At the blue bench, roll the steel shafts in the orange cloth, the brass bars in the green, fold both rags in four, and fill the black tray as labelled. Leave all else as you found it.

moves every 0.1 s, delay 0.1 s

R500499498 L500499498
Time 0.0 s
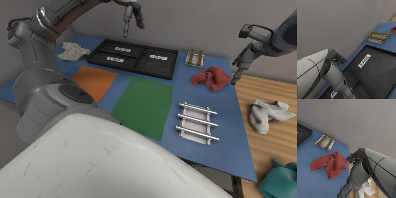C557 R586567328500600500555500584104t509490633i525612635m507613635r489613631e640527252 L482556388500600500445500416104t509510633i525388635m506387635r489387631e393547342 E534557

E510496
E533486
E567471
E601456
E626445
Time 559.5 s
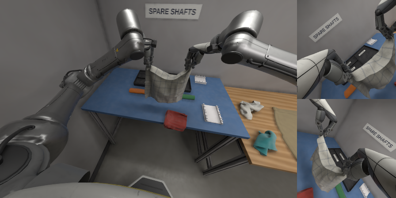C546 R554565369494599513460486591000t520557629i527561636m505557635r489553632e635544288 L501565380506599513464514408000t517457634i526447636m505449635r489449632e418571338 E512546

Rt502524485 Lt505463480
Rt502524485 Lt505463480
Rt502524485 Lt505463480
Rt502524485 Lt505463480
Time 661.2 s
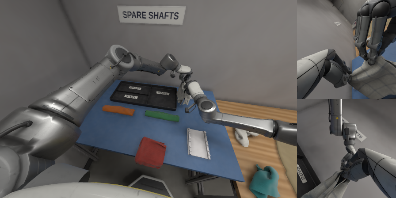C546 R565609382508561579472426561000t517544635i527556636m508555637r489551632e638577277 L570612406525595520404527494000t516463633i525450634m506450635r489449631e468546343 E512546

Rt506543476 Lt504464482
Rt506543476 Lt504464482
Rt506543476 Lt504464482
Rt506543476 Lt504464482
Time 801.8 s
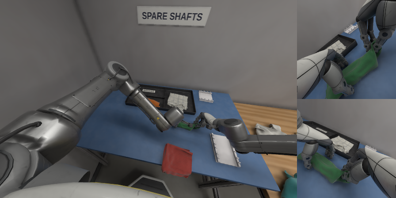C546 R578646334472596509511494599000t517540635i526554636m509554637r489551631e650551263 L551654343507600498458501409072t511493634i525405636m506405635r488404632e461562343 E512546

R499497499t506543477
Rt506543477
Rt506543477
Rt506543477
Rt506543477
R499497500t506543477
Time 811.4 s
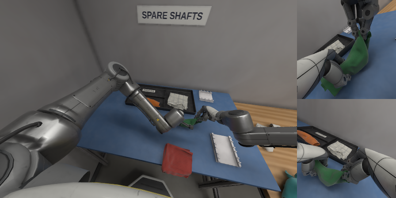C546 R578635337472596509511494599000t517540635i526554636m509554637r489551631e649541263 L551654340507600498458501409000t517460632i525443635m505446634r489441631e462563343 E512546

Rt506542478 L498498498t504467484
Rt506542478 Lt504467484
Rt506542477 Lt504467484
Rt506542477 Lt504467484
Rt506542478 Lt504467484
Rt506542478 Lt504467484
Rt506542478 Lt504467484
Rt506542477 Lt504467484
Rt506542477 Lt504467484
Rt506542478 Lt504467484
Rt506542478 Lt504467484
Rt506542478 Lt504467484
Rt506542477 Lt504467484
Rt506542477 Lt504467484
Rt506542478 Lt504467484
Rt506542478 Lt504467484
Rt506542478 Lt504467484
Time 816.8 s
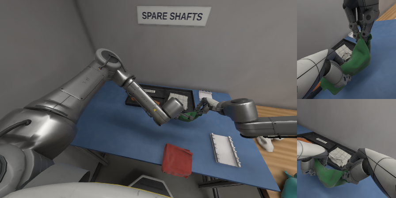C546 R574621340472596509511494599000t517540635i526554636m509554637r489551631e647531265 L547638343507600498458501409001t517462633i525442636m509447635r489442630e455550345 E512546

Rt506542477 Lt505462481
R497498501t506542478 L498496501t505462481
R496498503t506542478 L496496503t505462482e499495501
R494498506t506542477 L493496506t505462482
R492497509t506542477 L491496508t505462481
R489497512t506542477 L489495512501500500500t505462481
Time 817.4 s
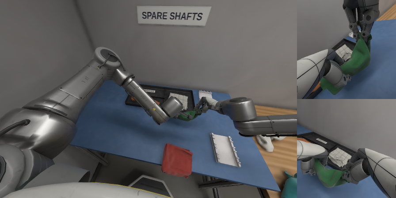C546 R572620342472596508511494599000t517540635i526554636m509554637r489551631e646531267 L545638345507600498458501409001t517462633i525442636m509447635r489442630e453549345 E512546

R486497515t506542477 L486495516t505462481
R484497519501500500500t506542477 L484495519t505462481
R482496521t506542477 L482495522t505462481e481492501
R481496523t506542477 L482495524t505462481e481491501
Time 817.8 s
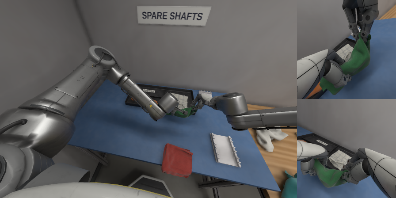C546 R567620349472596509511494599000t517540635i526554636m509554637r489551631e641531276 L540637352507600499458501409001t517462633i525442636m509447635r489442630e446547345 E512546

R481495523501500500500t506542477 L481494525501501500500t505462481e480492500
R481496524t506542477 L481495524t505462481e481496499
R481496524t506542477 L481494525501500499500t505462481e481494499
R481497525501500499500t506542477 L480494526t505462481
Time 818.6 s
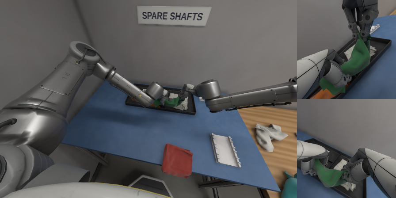C546 R552619370472595510511493599000t517540635i526554636m509554637r489551631e626530295 L525636373507600500458503409001t517462633i525442636m509447635r489442630e431543344 E512546

R480498528t506542477 L480496528502500500500t505462481
R480498528502500499500t506542477 L480496529t505462481
R481498527t506542477 L480496529t505462481e491498498
R481498527t506542477 L480496528t505462481e495497499
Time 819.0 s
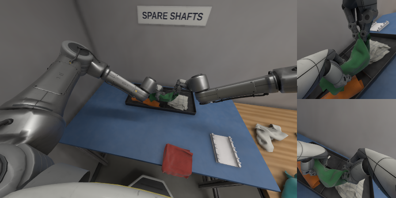C546 R544619383473596511510492599000t517540635i526554636m509554637r489551631e616532303 L517636386507600501458504409001t517462633i525442636m509447635r489442630e426543343 E512546

R481498527t506542477 L480496528501500499500t505462481e496498499
R480497528t506542477 L481496528t505462481
R481499527502500500500t506542477 L481498527501500500500t505462481
R482497527t506542477e471506517 L482494528502500500500t505462481
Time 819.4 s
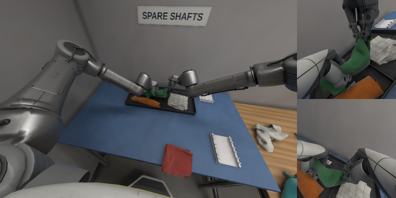C546 R536618395473596511511491599000t517540635i526554636m509554637r489551631e605532310 L509636398508600502458505409001t517462633i525442636m509447635r489442630e424541342 E512546

R483500525t506542477e470506516 L482498526t505462481
R484500524t506542477e470508515 L484499525t505462481
R486501523t506542477e471511514 L485499523t505462481
R487502521t506542477e471511513 L487499522t505462481
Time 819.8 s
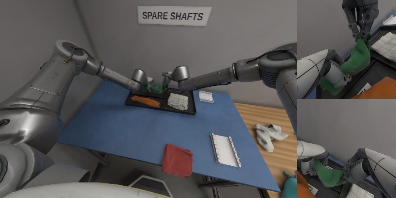C546 R529619406473595512510490599000t517540635i526554636m509554637r489551631e594534315 L502637409508600502458505410001t517462633i525442636m509447635r489442630e424542342 E512546

R489503520t506542477e472513512 L488500520t505462481
R490504518t506542478e473512510 L489502518t505462481
R491504517t506542477e474513509 L491502517t505462481
R492504514t506542477e475512508 L492504514t505462481
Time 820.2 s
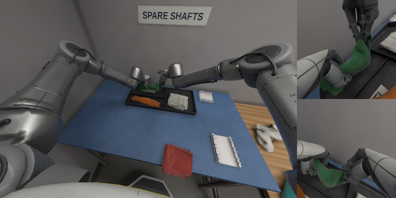C547 R524621414473595512510490599000t517540635i526554636m509554637r489551631e584538319 L497639418508600502458505409001t517462633i525442636m509447635r489442630e426543342 E512546

R494506512t506542477 L494504512t505462481
R496507509t506542478 L494505509t505462481
R497508506t506542478 L496505506t505462481
R499509503500501500500t506542477 L498507502500500500500t505462481
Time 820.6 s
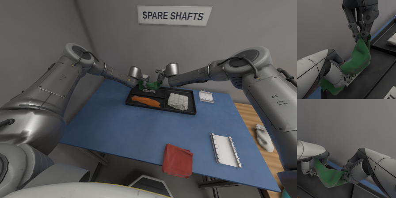C547 R521625420473595512510490599000t517540635i526554636m509554637r489551631e578542320 L494642424508600503458506409001t517462633i525442636m509447635r489442630e428546343 E512546

R499510501t506542477 L499507500t505462481
R501510499500500500500t506542477 L499508499499500500500t505462481
R501510498t506542478 L500508498t505462481
R501509498499500501500t506542478 L501508497t505462481
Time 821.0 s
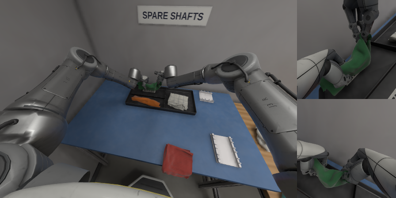C547 R520629421473595512511491599000t517540635i526554636m509554637r489551631e576545321 L494646425508600502458505409001t517462633i525442636m509447635r489442630e430549343 E512546

R501509498t506542477 L500507497500500501500t505462481
R501508498t506542477 L500506497499500501500t505462481
R501507497500500500500t506542477 L501504498t505462481
R502505497t506542477 L501503497t505462481
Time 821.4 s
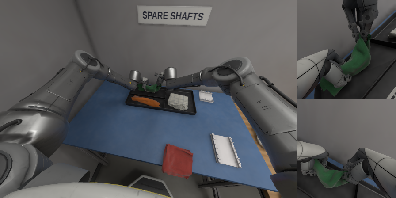C547 R520633422472595511511492599000t517540635i526554636m509554637r489551631e574549321 L494651425507600500458503409001t517462633i525442636m509447635r489442630e432552343 E512546

R502504497t506542477 L501502497t505462481
R501502497t506542477 L500500497t505462481
Rt506542477 Lt505462481
R501499496t506542477 Lt505462481
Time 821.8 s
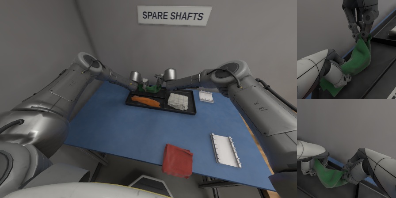C547 R520636422472595510511492599000t517540635i526554636m509554637r489551631e574551321 L494653425507600500458503409001t517462633i525442636m509447635r489442630e433554343 E512546

Rt506542477 L500497497t505462481
Rt506542477 Lt505462481
Rt506542477 Lt505462481
R501498497499500500500t506542477 Lt505462481
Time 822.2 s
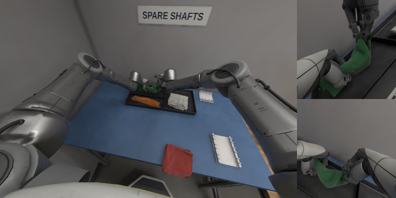C547 R520636422472595511511492599000t517540635i526554636m509554637r489551631e574551321 L494653425507600500458503409001t517462633i525442636m509447635r489442630e433554343 E512546

Rt506542477 Lt505462481
R501498497t506542477 L501496495t505462481
Rt506542477 L502496494t505462481
Rt506542477 Lt505462481
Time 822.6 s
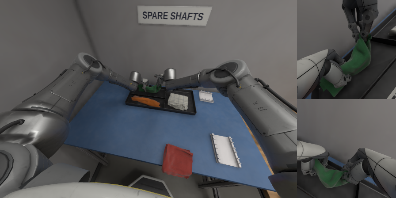C547 R520636422472596510511493599000t517540635i526554636m509554637r489551631e573550321 L494653425507600500458503409001t517462633i525442636m509447635r489442630e433554343 E512546

Rt506542477 Lt505462481
Rt506542477 Lt505462481
Rt506542477 Lt505462481
Rt506542477 Lt505462481
Rt506542477 Lt505462481
Rt506542477 Lt505462481
Rt506542477 Lt505462481
Rt506542477 Lt505462481
Rt506542477 Lt505462481
Rt506542477 Lt505462481
Rt506542477 Lt505462481
Rt506542477 Lt505462481
Rt506542477 Lt505462481
Rt506542477 Lt505462481
Rt506542477 Lt505462481
Rt506542477 Lt505462481
Rt506542477 Lt505462481
Rt506542477 Lt505462481
Rt506542477 Lt505462481
Rt506542477 Lt505462481
Rt506542477 Lt505462481
Rt506542477 Lt505462481
Rt506542477 Lt505462481
Rt506542477 Lt505462481
Rt506542477 Lt505462481
Rt506542477 Lt505462481
Rt506542477 Lt505462481
Rt506542477 Lt505462481
Rt506542477 Lt505463483i495524490
Rt506542477 L501499496t503469487i495521491m497507496r499499500
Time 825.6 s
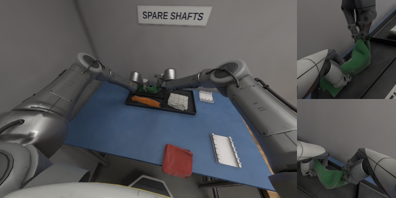C547 R520636422472596510511493599000t517540635i526554636m509554637r489551631e573550321 L494653424507600500458503409001t517462633i525441637m509447635r489442630e432554343 E512546

R501499496t506542477 Lt499492497i500497499m498488501r499486502
Rt506542477 Lt496517501i500478499m499475501r500472501
Rt506542477 Lt496525501i499475499m500470501r500477501
Rt506542477 Lt495529500i498474497m500477498r500486499
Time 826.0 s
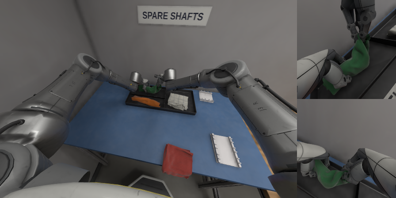C546 R520636422472596510511493599000t517540635i526554636m509554637r489551631e573551321 L495653424507600500458503409037t514476634i526422637m507423636r489418632e432554343 E512546

Rt506542477 L499499497t498515499i497482497m500484498r500492499
Rt506542477 Lt499504500i498492499m500493500
Rt506542477 Lt500498501i500501501r500495500
R502499497t506542477 Lt500498500r500496500
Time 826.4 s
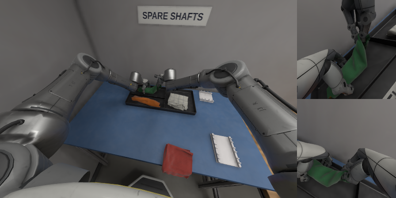C546 R520636422472596510511493599000t517540635i526554636m509554637r489551631e573551322 L494653424507600500458503409064t512489634i524407635m507411635r489412631e432554344 E512546

R502500497t506542477 Lt500498500r500496500
R502501497t506542477 Lr500495500
R501501497t506542477 L500500498i500501500m499497500
R501502497t506542477
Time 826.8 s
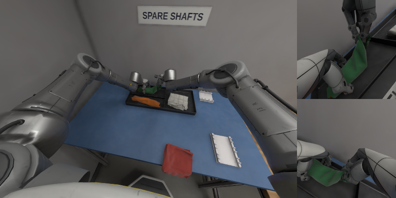C546 R520637422472596510511493599000t517540635i526554636m509554637r489551631e573551322 L494653424507600500458503409061t512488634i525410635m507411635r489412631e432555344 E512546

R502502497t506542478e495504501 Lr499494500
R502502496t506542478e497503500
R502503496t506542477e497504500 L500500498
R503504496t506542477e498506500 Lr500494500
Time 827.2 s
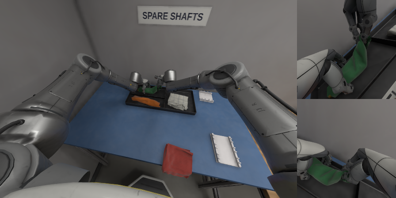C546 R521638422472596510511493599000t517540635i526554636m509554637r489551631e573552322 L494653424507600501458504409061t512488634i524411635m506411635r489411631e432555344 E512546

R503505496t506542477e499507499
R503505496t506542477e499507499 L500500498
R503506495t506542477e499508500
R503505496t506542477e499507499
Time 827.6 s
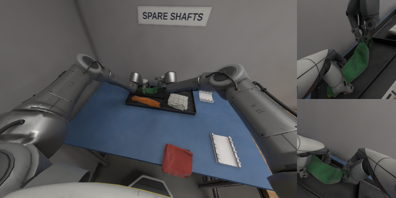C546 R522640421472596510511493599000t517540635i526554636m509554637r489551631e574554322 L494653424507600501458504409061t512488634i525410635m506410635r489410631e431555344 E512546

R503506496t506542477e500510499 L500500498499500500500i501501500
R503506496t506542477e498509500
R503506496t506542477e498509500 Lr499495500
R503505496t506542477e498507500 L501500497r499495500
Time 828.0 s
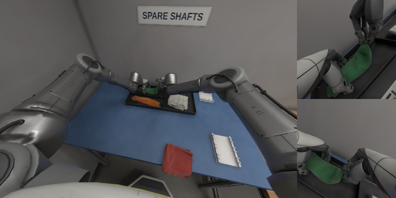C546 R522643420472596510511493599000t517540635i526554636m509554637r489551631e575556321 L494653424507600500458503409061t512488634i525410635m506410635r489410631e431555344 E512546

R503506496t506542477e498509500 Lm500499500
R503506496501500500500t506542477e498508500 Li499502500
R502506496t506542477e497508500 Lm500501500
R503507495t506542477e498507499 L500500497
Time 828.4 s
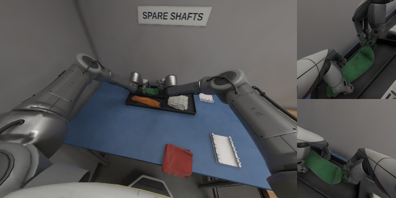C546 R523646419472596510511492599000t517540635i526554636m509554637r489551631e576559321 L494653424507600500458503409062t512488634i525410635m506409635r489409632e431555344 E512546

R503506496t506542477e497508500 Lr499496500
R503506496t506542477e498509499
R502506496t506542477e498511499
R502506496t506542477 L500499497i500503500r500497500
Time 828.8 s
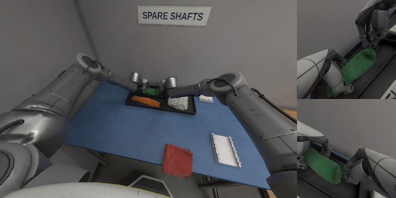C546 R524649419472596510511492599000t517540635i526554636m509554637r489551631e577561320 L494653424507600500458503409061t512488634i525410635m506410635r488409632e431555343 E512546

R502506496t506542477
R501504496t506542477
R501503497t506542477 Lr500498499
R501501497t506542477 Lr500499499
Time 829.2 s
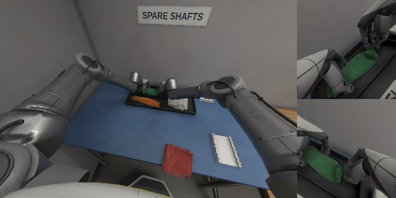C546 R524651418472596510511492599000t517540635i526554636m509554637r489551631e578563320 L494653424507600500458503409061t512488634i525410635m506410635r489408632e431554343 E512546

Rt506542477
Rt506542477
Rt506542477
Rt506542477 Lr499499500
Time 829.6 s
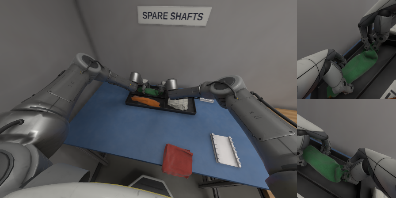C546 R524651418472596510511492599000t517540635i526554636m509554637r489551631e578564320 L494653424507600500458503409061t512488634i525411635m506410635r489409631e431554343 E512546

Rt506542477
Rt506542477
R502500496t506542477 Lr500500501
R503500496t506542477 L500499498
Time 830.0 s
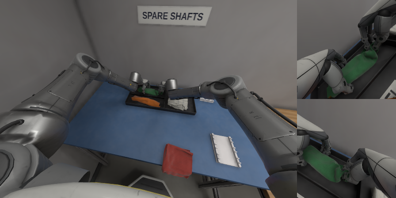C546 R524651418472595510511492599000t517540635i526554636m509554637r489551631e578564320 L494653424507600500458503409061t512488634i525411635m506410635r488409631e431554343 E512546

Rt506542477
Rt506542477
Rt506542477
Rt506542477
Rt506542477
Rt506542477 Li501502500r500501500
Rt506542477 L500497498
Rt506542477 L500493497
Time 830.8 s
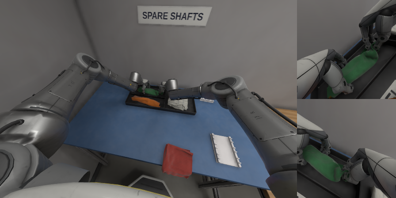C546 R525652418472595510511492599000t517540635i526554636m509554637r489551631e579564319 L494653424507600500458503409061t512488634i525411635m506410635r488410632e431554343 E512546

Rt506542477 L499488497i500501500
Rt506542477 L499485496
Rt506542477 L499483496i499500500
Rt506542477 L499483497i499499500e506483501
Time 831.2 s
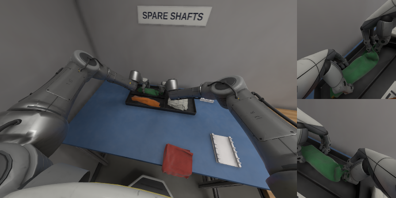C546 R525651418472595510511492599000t517540635i526554636m509554637r489551631e579564319 L494649423507600500458503409060t512488634i526412635m506410635r488410632e430550343 E512546

Rt506542477 L499484497
Rt506542477 L499486497
Rt506542477 L499489497
Rt506542477 L500493498
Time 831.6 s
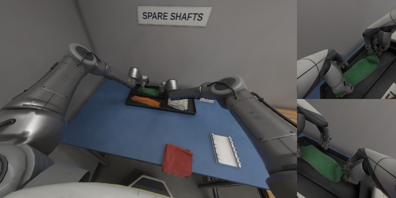C546 R525652418472595510511492599000t517540635i526554636m509554637r489551631e579564319 L493644423507600500458503409061t512488634i525411635m506410635r488410632e430545343 E512546

Rt506542477 L500496498
Rt506542477
Rt506542477
Rt506542477
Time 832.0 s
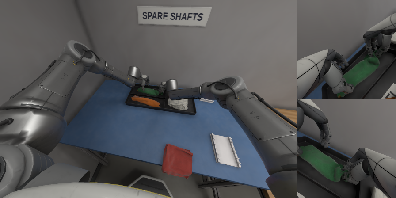C546 R525652418472595510511492599000t517540635i526554636m509554637r489551631e579564319 L493642423507600500458503409061t512488634i525411635m506410635r488410632e430543343 E512546

Rt506542477
Rt506542477 Lt500501500i500499500r500499500
Rt506542477 L499499498501501500500t499504500i500495500m500496500r500496500
Rt506542477 L498499498502503499500t499508500i500492500m500493500r500492500
Rt506542477 L494498499503507498500t498510500i500490500m500490500r500490499
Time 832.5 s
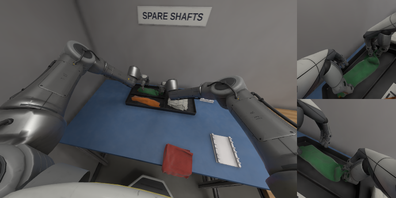C546 R525652418472595510511492599000t517540635i526554636m509554637r489551631e579564319 L493642423508600501456504410069t512491634i525406636m506406635r488406632e428544343 E512546

Rt506542477 L492497500504512497500t499508500i500492500m500492500r500492499
Rt506542477 L490495502505515497500
Rt506542477 L489496502505516496500
Rt506542477 L489496501505516496500
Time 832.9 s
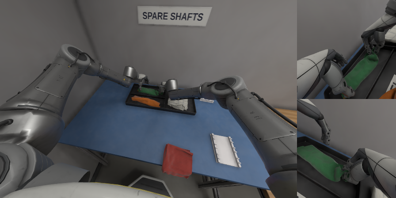C546 R525652418472596510511492599000t517540635i526554636m509554637r489551631e579564319 L489640425512599505440512421084t510499634i525399636m506399635r488398631e422547342 E512546

Rt506542477 L489496501506516495500
Rt506542477 L489496502506516495500
Rt506542477 L489495502506516495500
Rt506542477 L489496502505515496500
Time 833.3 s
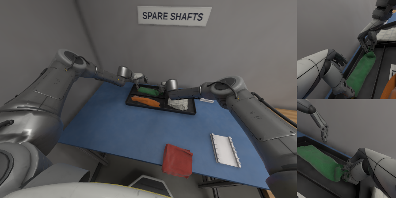C546 R525652418472596510511492599000t517540635i526554636m509554637r489551631e579564319 L485639426520597510425522438085t510499634i525398636m506399635r488398631e418550340 E512546

Rt506542477 L490496502506515496500
Rt506542477 L492499500506516496500
Rt506542477 L493502497506516497500
Rt506542477 L496505494507516498500
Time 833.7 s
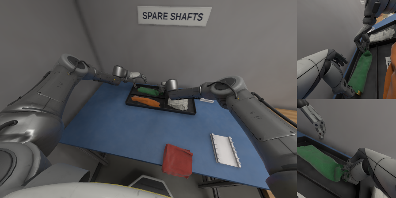C546 R525652418472596510511492599000t517540635i526554636m509554637r489551631e579564319 L481638427527595513414530459085t510499634i525398636m506399635r488398631e419556340 E512546

Rt506542477 L498507492507515498500
Rt506542477 L499508492507515498500
Rt506542477 L499509493506514498500
Rt506542477 L500509494505510499500
